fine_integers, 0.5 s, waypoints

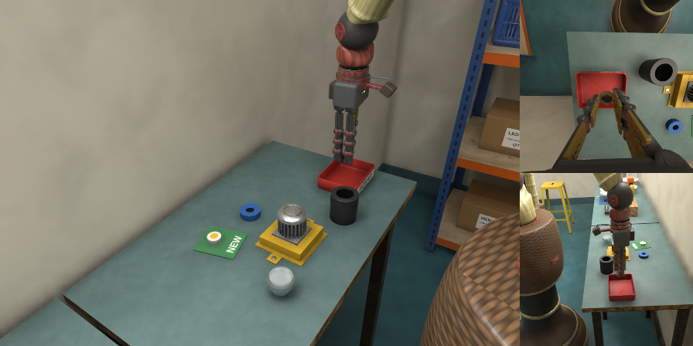R 575 -81 95, -1 1 -100, -47 88 1, 28. Camera -47 497 567, 74 -41 -54, -50 -86 -4
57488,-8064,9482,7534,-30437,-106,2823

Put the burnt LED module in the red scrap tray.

58017,-9325,7656,6980,-30623,6,2548
